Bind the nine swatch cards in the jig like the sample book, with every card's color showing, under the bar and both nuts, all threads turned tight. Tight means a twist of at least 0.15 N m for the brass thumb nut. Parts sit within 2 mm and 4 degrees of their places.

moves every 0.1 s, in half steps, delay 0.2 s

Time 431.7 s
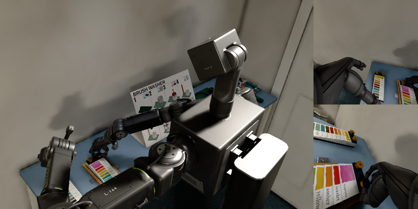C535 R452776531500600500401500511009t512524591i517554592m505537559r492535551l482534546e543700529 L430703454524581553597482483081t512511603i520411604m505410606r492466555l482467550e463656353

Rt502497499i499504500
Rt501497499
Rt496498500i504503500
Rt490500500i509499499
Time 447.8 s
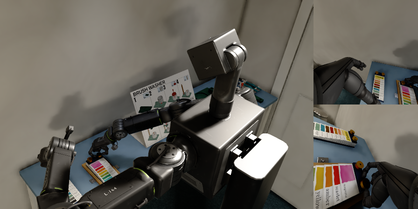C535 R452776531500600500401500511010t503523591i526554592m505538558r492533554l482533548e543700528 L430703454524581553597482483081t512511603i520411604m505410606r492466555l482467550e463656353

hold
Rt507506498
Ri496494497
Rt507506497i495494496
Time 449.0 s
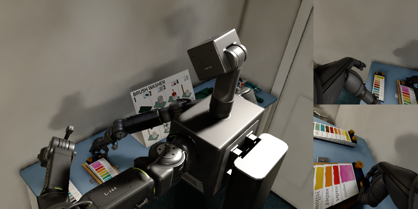C535 R452776531500600500401500511010t515523591i515554592m505538558r492533554l482533548e543700528 L430703454525581553597482483081t512511603i520411604m505410606r492466555l482467550e463656353

Rt496499500i505502500
Rt490501500i509499500
Rt488502500i511497500
Rt491503500i507496500
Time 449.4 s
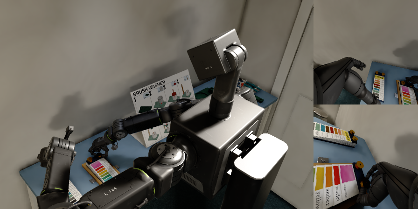C535 R452776531500600500401500511015t513520591i517558592m505538558r492533554l482533548e543700528 L430703454524581553597482483081t512511603i520411604m505410606r492466555l482467550e463656353

Rt498505499i502494499
Rt504508499i497491498
Rt506510498i495491497
Rt506507499
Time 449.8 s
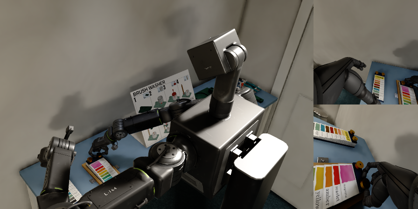C535 R452776531500600500401500511008t504524591i525553591m505538558r492533554l482533548e543700528 L430703454524581553597482483081t512511603i520411604m505410606r492466555l482467550e463656353

Rt507506498
Ri495494497
Rt508506497
Rt508506497i495494497
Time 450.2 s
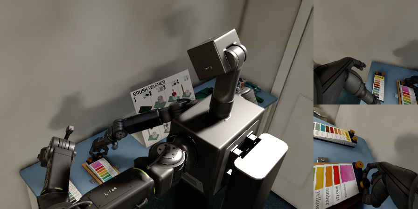C535 R452776531500600500401500511007t506525591i524551592m505538558r492533554l482533548e543700528 L430703454524581553597482483081t512511603i520411604m505410606r492466555l482467550e463656353

Rt508507497i495494497
Rt507507497
Rt507507497i497493497
hold
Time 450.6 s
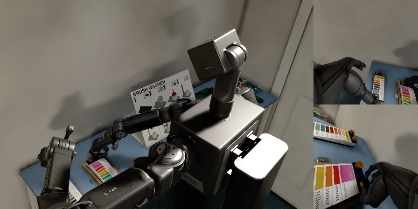C535 R452776531500600500401500511009t511524592i518554592m505538558r492533554l482533548e543700528 L430703454524581553597482483081t512511603i520411604m505410606r492466555l482467550e463656353

Rt503499499i499501499
Rt502498499i499504499
Rt501497499
Rt497498500i502503500
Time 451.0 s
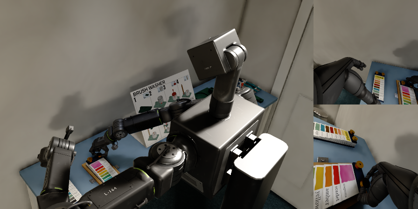C535 R452776531500600500401500511011t515522591i515555592m505538558r492533554l482533548e543700528 L430703454525581553597482483081t512511603i520411604m505410606r492466555l482467550e463656353

Rt492500500i507500500
Rt489502500i511498500
Rt490503500i510496500
Rt495504500i504495500
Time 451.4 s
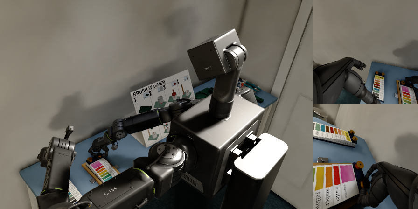C535 R452776531500600500401500511015t513520591i517558591m505538558r492533554l482533548e543700528 L430703454524581553597482483081t512511603i520411604m505410606r492466555l482467550e463656353

Rt501507499i498492499
Rt505510498i495491497
Rt507508498i495492497
hold
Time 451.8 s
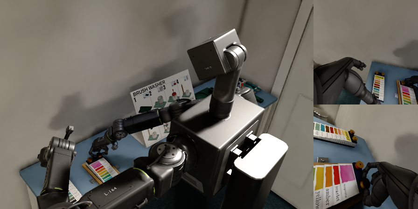C535 R452776531500600500401500511007t504525591i525552591m505538558r492533554l482533548e543700528 L430703454524581553597482483081t512511603i520411604m505410606r492466555l482467550e463656353

Rt507506498i496494497
Rt507506497i495494497
Rt508506497
Rt508507497i495494497
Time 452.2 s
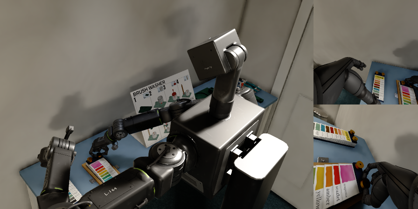C535 R452776531500600500401500511008t506525591i523552592m505538558r492533554l482533548e543700528 L430703454524581553597482483081t512511603i520411604m505410606r492466555l482467550e463656353

Rt508507497i495494497
Rt508507497
hold
Rt503507497
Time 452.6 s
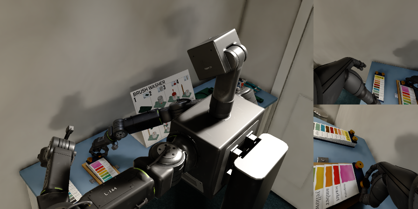C535 R452776531500600500401500511010t512523592i517554592m505538558r492533554l482533548e543700528 L430703454525581553597482483081t512511603i520411604m505410606r492466555l482467550e463656353

Rt502504498i500497498
Rt502499499i499502499
Rt503497499i499504499
hold
Rt501499500i500502500
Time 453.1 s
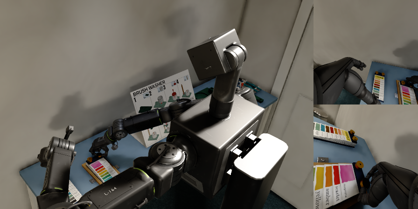C535 R452776531500600500401500511011t514522591i515555592m505538558r492533554l482533548e543700528 L430703454525581553597482483081t512511603i520411604m505410606r492466555l482467550e463656353

Rt499500500
Ri501500500
Rt500499500i500501500
Rt499499500m500499504r500500501l500500501
Rr500500502
Rt498499500i499502500m500499504l500500502
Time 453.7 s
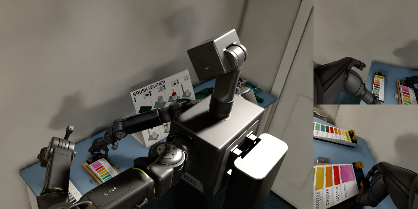C535 R452776531500600500401500511015t515520591i515558591m505538558r492533554l482533548e543700528 L430703454524581553597482483081t512511603i520411604m505410606r492466555l482467550e463656353

Rt498495500i499505500
hold
hold
Rt500499500
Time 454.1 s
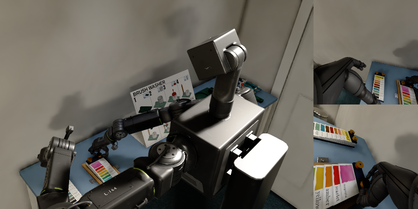C535 R452776531500600500401500511018t514518591i514561591m505537562r492533555l482533550e543700528 L430703454525581553597482483081t512511603i520411604m505410606r492466555l482467550e463656353

R503496500500498500500
R503494500500492500500
R504488498500484500500
R504484498500474500500
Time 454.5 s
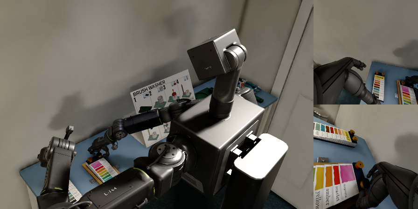C535 R452776531500600500401500511023t513514591i513564591m505536562r492533555l482533550e543700528 L430703454525581553597482483081t512511603i520411604m505410606r492466555l482467550e463656353

R504478498500464500500
R504476501500456500500
R506474499499456502500
R504476498499458502500
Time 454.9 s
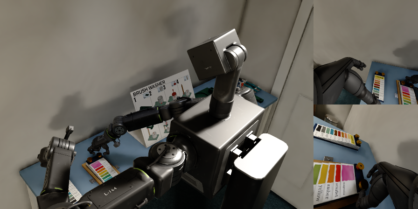C535 R452774531500600500400500495023t513514591i513564591m505536562r492533555l482533550e543698530 L430703454525581553597482483081t512511603i520411604m505410606r492466555l482467550e463656353

R504480498499468502500
R504484498500476500500
R504490498500486500500
hold
